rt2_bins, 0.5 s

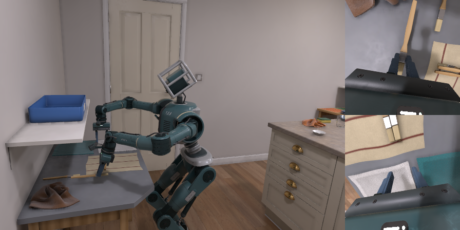R 509 -196 853, 2 10 -99, 100 -4 1, 50. L 542 206 817, 34 -2 -94, -6 -100 0, 19. Base. Camera 565 1397 1426, -32 -92 -24, -95 32 4

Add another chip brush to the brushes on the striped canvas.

0 128 128 128 128 128 128 140 121 101 132 128 128 69 223 128 128 128
